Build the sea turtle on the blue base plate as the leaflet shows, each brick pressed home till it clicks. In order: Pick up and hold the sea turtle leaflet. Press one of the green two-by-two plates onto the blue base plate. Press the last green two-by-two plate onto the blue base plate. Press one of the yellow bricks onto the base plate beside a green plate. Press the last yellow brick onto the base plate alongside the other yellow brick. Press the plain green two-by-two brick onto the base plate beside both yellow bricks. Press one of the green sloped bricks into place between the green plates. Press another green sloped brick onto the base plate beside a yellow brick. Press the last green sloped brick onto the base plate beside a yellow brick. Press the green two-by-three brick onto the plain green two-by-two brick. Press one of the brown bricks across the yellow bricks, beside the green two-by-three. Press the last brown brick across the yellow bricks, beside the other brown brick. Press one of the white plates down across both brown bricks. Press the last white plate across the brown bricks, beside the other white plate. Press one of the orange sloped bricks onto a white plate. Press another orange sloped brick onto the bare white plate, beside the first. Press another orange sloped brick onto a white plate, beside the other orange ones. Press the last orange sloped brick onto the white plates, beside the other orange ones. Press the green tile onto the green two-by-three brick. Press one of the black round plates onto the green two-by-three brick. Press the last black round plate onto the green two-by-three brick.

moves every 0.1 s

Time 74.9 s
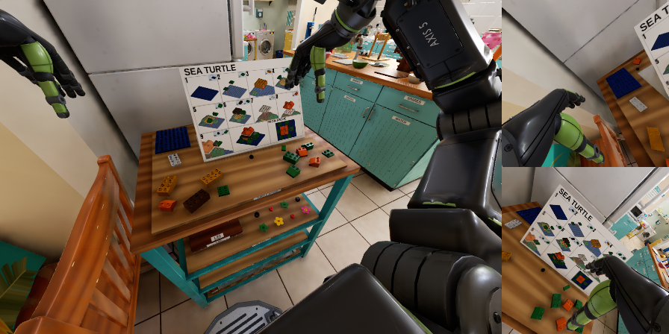C542 R531536361501600500454500589096t515488623i521606624m504606625r487607622l472604602e596534315 L409531334500600499546499411096t515512623i521394624m504394625r487393622l472396602e389521253 E472542

R500499498 L500499498
R499497498 L499497498
R499491499e500493500 L499492499e500493500
R499484499e500485500 L500485499e500485500
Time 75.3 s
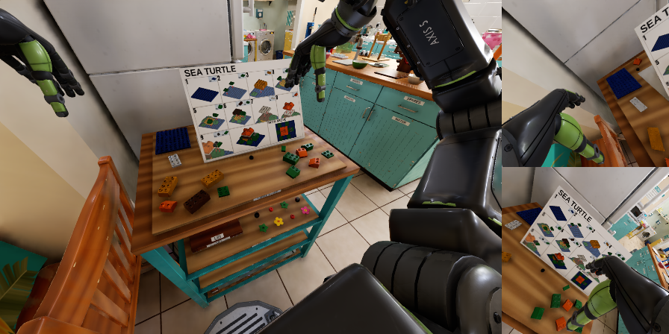C542 R531535361500600500454501589096t515488623i521606624m504606625r487607622l472604602e596535315 L408531334500600499546499411096t515512623i521394624m504394625r487393622l472396602e389522253 E472542

R500478498e500480500 L500478499e500479500
R500473498e499477501 L500474498e502477501
R500473499e498477501 L500473498e502477501
R499476499e499478500 L499476498e501478501
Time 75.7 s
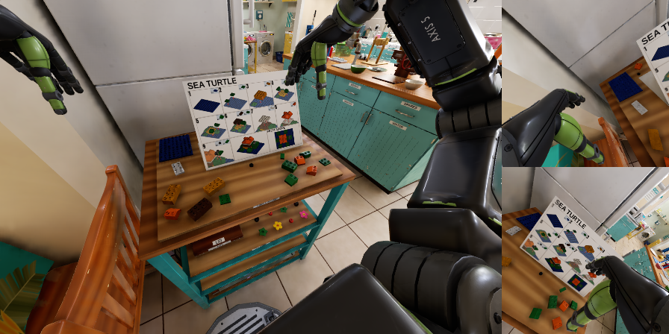C542 R531534361500600500454500589096t515488623i521606624m504606625r487607622l472604602e595535316 L409530334500600499546499411096t515512623i521394624m504394625r487393622l472396602e390521253 E472542

R499478498e500479500 L499478499e500479500
R499477498e500479500 L499478499e500479500
R500479498e500480500 L500479498e500480500
R500479498e500480500 L500479498e500480500
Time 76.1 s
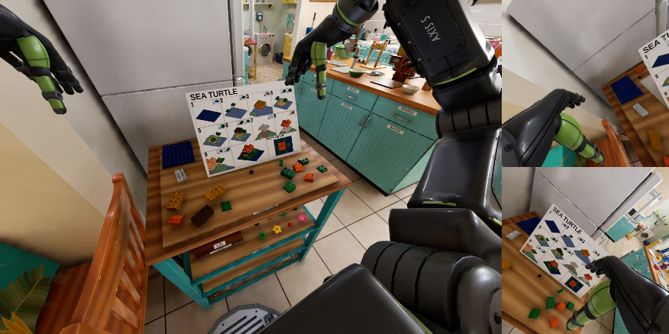C542 R531534361501600500454501589096t515488623i521606624m504606625r487607622l472604602e595534316 L409530334500600499546499411096t515512623i521394624m504394625r487393622l472396602e390521253 E472542

R500479498e501480500 L500479498e500480500
R500478499e500479500 L499478498e500480500
R499480499e501480500 L499480498e499481500
R499486498e503483499 L499486498e497484499
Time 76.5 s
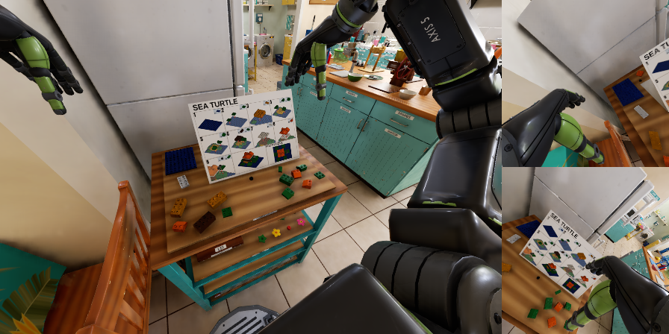C542 R531535361500600500454500589096t515488623i521606624m504606625r487607622l472604602e595535315 L409530334500600499546499411096t515512623i521394624m504394625r487393622l472396602e390521253 E472542

R500493498
hold
L500499499
hold
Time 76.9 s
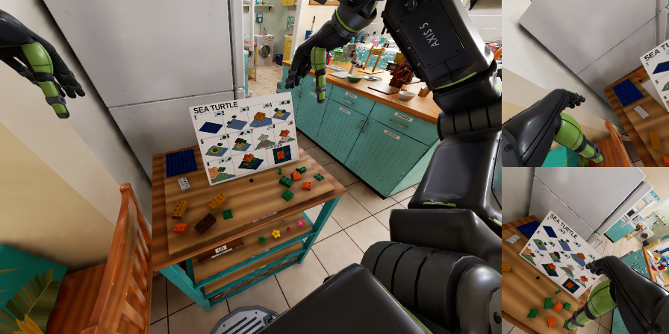C542 R531536361500600500454501589096t515488623i521606624m504606625r487607622l472604602e596534315 L409531334500600499546499411096t515512623i521394624m504394625r487393622l472396602e389521253 E472542

L500498498
hold
B499495505
B496487515
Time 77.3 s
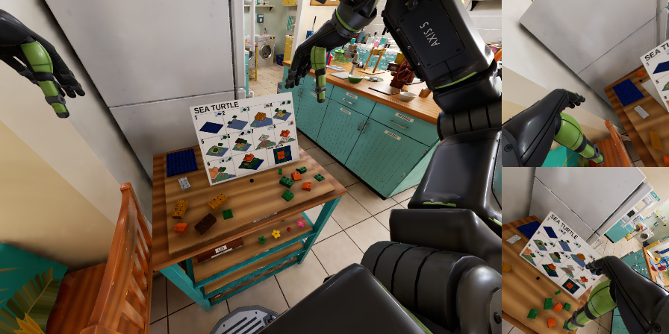C542 R531535361501600500454501589096t515488623i521606624m504606625r487607622l472604602e597534314 L409532334500600499546499411096t515512623i521394624m504394625r487393622l472396602e390521253 E472542

R501499499 B494477527
B492467538
B490458547
B488451555
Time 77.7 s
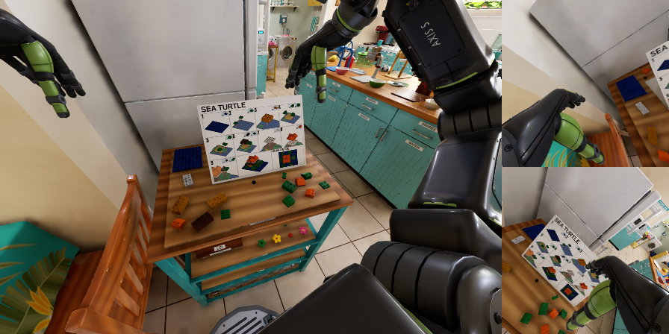C542 R531535361501600500454500589096t515488623i521606624m504606625r487607622l472604602e596534313 L409531334500600499546499411096t515512623i521394624m504394625r487393622l472396602e388521255 E472542

B488447561
B488444564
B488442566
B488442566
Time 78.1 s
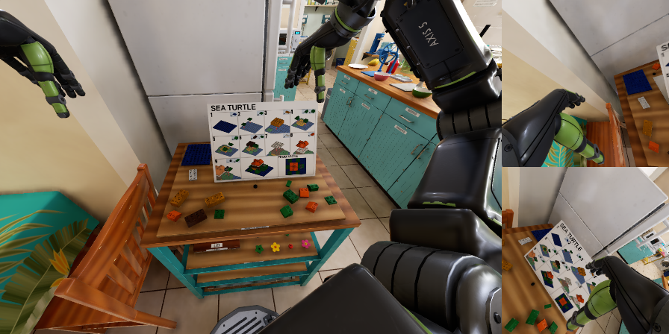C542 R531535361501600500454500589096t515488623i521606624m504606625r487607622l472604602e596534316 L409531334500600499546499411096t515512623i521394624m504394625r487393622l472396602e390521253 E472542

B488446562
B488450557
B490456550
B492464541
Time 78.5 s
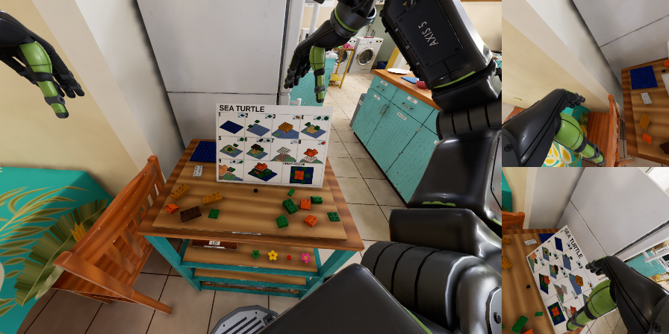C542 R530536361500600500454500589096t515488623i521606624m504606625r487607622l472604602e594534313 L408531334500600499546500411096t515512623i521394624m504394625r487393622l472396602e387521254 E472542

B493473531
B495483520
B498492509
hold
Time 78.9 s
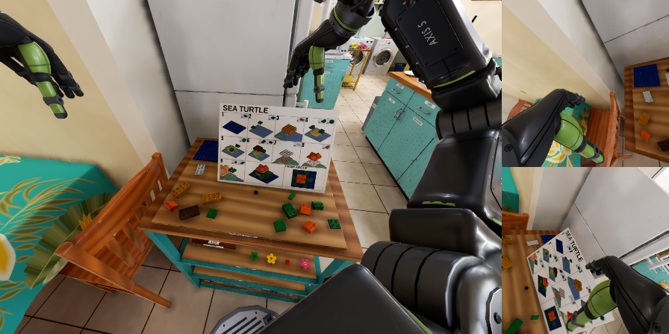C542 R530536361500600500454501589096t515488623i521606624m504606625r487607622l472604602e594534315 L408531334500600499546499411096t515512623i521394624m504394625r487393622l472396602e388521252 E472542

hold
hold
hold
hold
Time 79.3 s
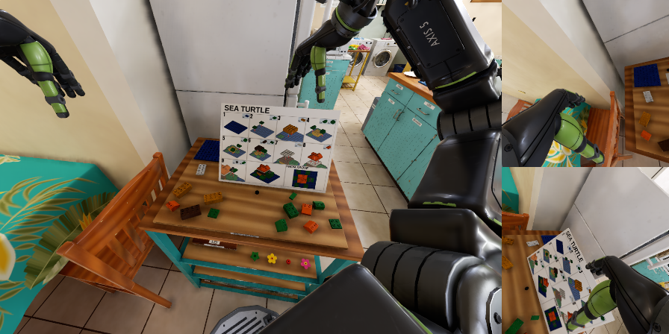C542 R531536361500600500454501589096t515488623i521606624m504606625r487607622l472604602e596534315 L409531334500600499546499411096t515512623i521394624m504394625r487393622l472396602e390521253 E472542

hold
hold
hold
R498501505499501500500t500504501i500496501m500495500r500495500l500497502 L499499498
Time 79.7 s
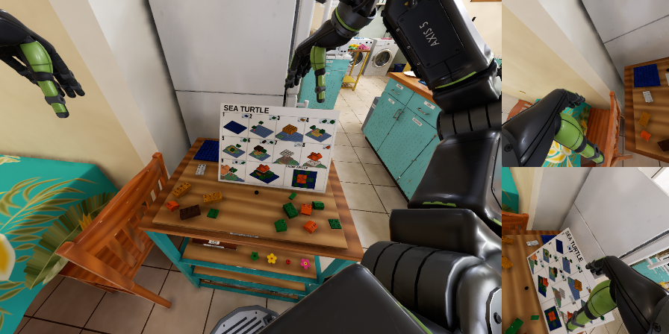C542 R531536361500600500454501589096t515488623i521605624m504606625r487606622l472604602e596534315 L409531334500600499546499411096t515512623i521394624m504394625r487393622l472396602e389521253 E472542

R497504512497504501500t500512501i500488501m500488500r500488500l500491505
R496506517493508501500i500486501m500488500r500488500
R496506519490511502500t500512500i500489500m500488500r500488500l501491504
R495507522489513502500t500512500i500489500m500488500r500488500l501490503
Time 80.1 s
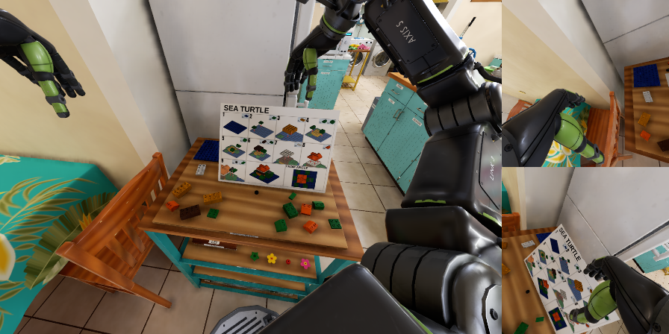C542 R529539369497599488465511593072t515503624i521589626m504591625r488591622l472593608e592533318 L409531334500600499546499411096t515512623i521394624m504394625r487393622l472396602e389521253 E472542

R494509525488513502500t500513500i500489500m500488500r500488500l500490502
R493509526488513502500t500513500i500489500m500488500r500488500l500487501
R494510527489513502500t500501500i500500499m500499500r500495500l500494500
R494509527490513503500t500508499i500496499m500498499r500495500l500495500
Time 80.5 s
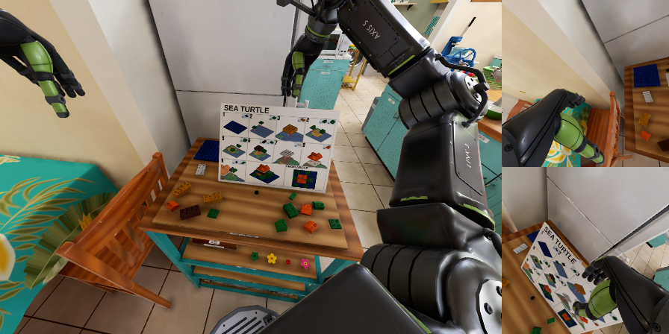C542 R527543379491596473481525595050t515515624i521579625m504579625r488579622l473580609e583531324 L409531334500600499546499411096t515512623i521394624m504394625r487393622l472396602e390521253 E472542

R495509526490513505500t500502500i500495500m500495500r500496500l500497500
R495509525490513506500t500504500i500495500m500495500
R495509525490513505500t500502500i500497500m500496500
R495508521490512505500t501511499i500495500
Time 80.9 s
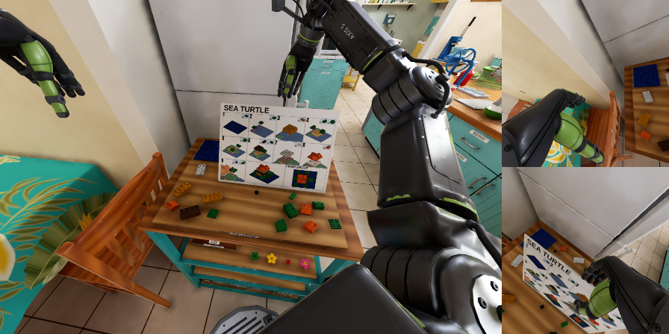C542 R524548391476588460499541591041t515519624i521574625m504575625r488575622l472577609e572529329 L409531334500600499546499411096t515512623i521394624m504394625r487393622l472396602e389521252 E472542

R496507518491511505500t500499500i500501500m500500501
R497506515494509503500t500508499i500496500m500497500
R497504512496505502500t499496500i500502500m500499500
R498502506
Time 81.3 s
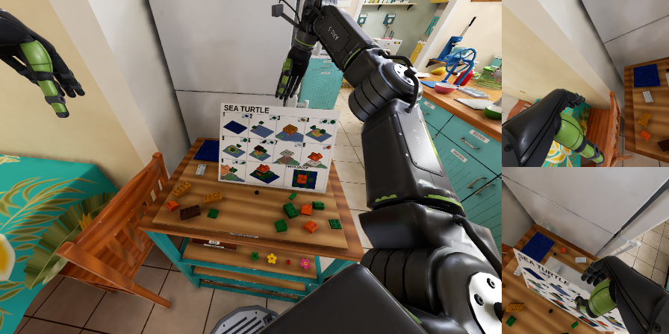C542 R523550398467583455506550586035t515523624i521573625m504573625r488575622l472577609e561528332 L409531334500600499546499411096t515512623i521394624m504394625r487393622l472396602e390521252 E472542

R499500500500501500500t500495501m500501500
hold
hold
hold
hold
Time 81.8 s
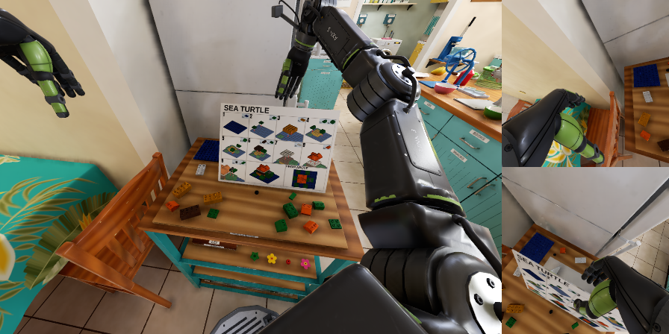C542 R523550398467583455507550586040t515519625i521574625m504574625r488575622l472577609e560528332 L409531334500600499546499411096t515512623i521394624m504394625r487393622l472396602e390521252 E472542

R499498498
R499497497
R499497497
hold
hold
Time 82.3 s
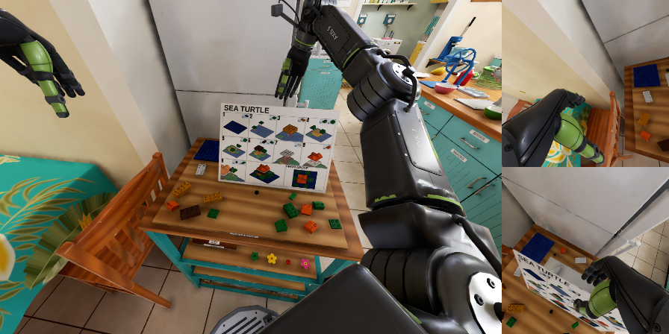C542 R523550398467583455507550587040t515519625i521574625m504574625r488575622l472577609e560528332 L409531334500600499546499411096t515512623i521394624m504394625r487393622l472396602e390521252 E472542

R500509498500501500500t500506500i500496500m500495500r500495500l500496500
R501520497
R501526492500501500500t500506500i500496500m500495500r500495500l500496500
R499525487t500504500i500496500m500496500r500496500l500495500
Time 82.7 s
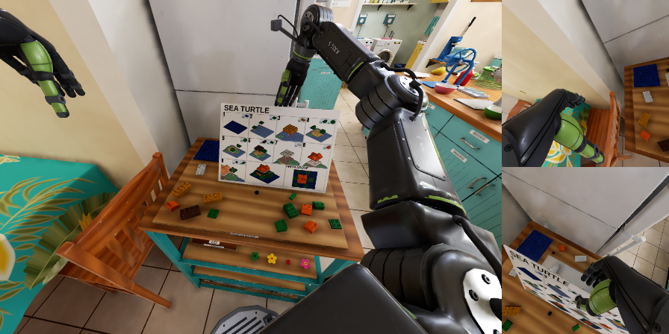C542 R523559396466583455508550586029t515526625i521570625m504569625r488569622l472573609e566533332 L409531334500600499546499411096t515512623i521394624m504394625r487393622l472396602e390521252 E472542

R498519488i500496500
R498512491t500506498m500498499
R498505494t500501500m500499500
Rt500499500
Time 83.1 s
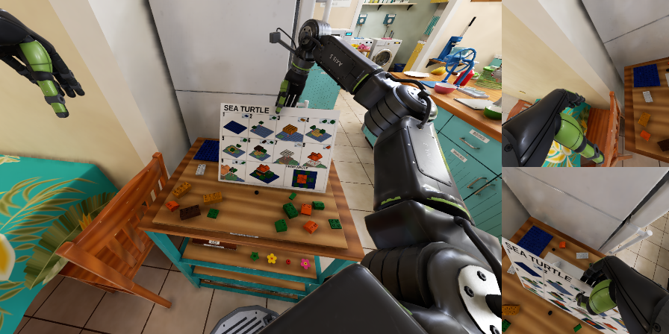C542 R522564393466583455508550586022t515529624i521567625m504566625r488567622l472569609e573538331 L409531334500600499546499411096t515512623i521394624m504394625r487393622l472396602e389521252 E472542

hold
hold
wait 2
Rt500504500i500496500m500495500r500495500l500495500
hold
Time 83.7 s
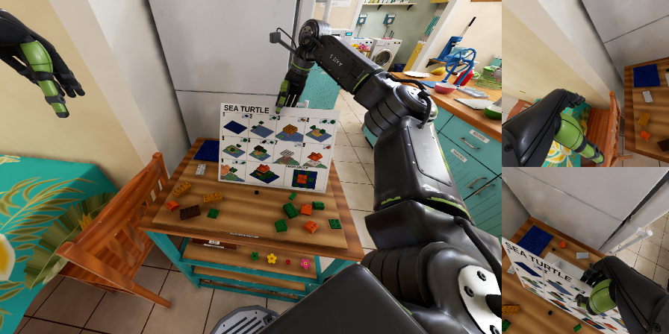C542 R522564393466583455508550586020t515529624i521565625m504564625r488564622l472567610e573538331 L409531334500600499546499411096t515512623i521394624m504394625r487393622l472396602e390521252 E472542

Rt500504500i500496500m500495500r500494500l500494500
Rt500504500i500496500m500495500r500494500l500494500
Rt500504500i500496500m500495500r500494500l500494500
Rt500504500i500495500m500495500r500494500l500494500
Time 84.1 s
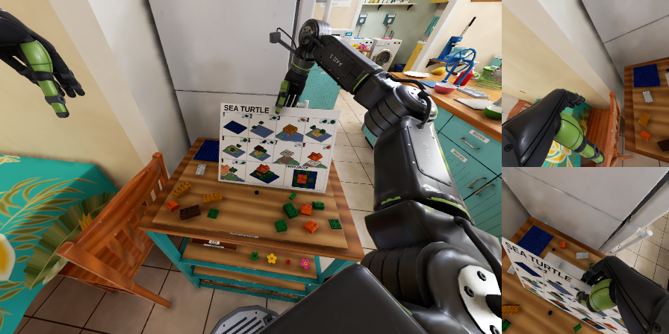C542 R522564393466583455508550586009t515534624i521560625m504558626r488557622l472559610e573538331 L409531334500600499546499411096t515512623i521394624m504394625r487393622l472396602e390521252 E472542

Rt500504500i500495500m500499500r500494500l500494500
Rt500504500i500495500r500495500l501495500
Rt500504500i500495500r500499499
Rt500504500i500495500
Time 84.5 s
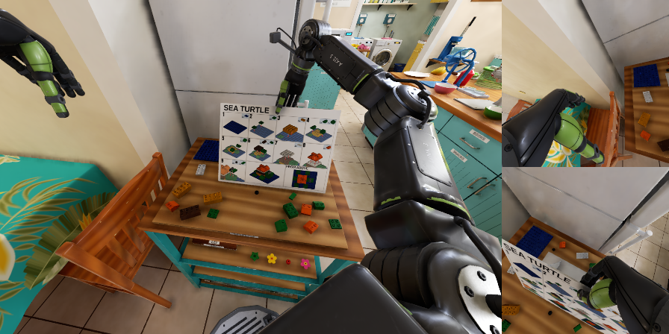C542 R522564393466583455508550586003t515538624i521555626m504557626r487553622l473553610e573538331 L409531334500600499546499411096t515512623i521394624m504394625r487393622l472396602e390521252 E472542

Rt500501500i500499500m500499500r500499499l500498500
Rt500508497i500495498m500497499r500499500
Rt501516494i499491496m500495498
Rt502520491i499488494m500494497r501497499
Rm500496498
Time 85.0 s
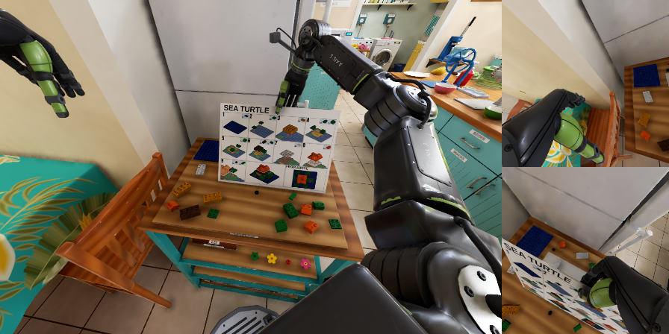C542 R522564393466583455508550586000t516541623i521554625m504554624r488553622l472552610e573538331 L409531334500600499546499411096t515512623i521394624m504394625r487393622l472396602e390521252 E472542

Rt502519492i499487495m500495498r501496498l501498499
hold
Rr500497499
Rm501496498l500499500
R499496495502501500500
R497493488505501499500e513496493
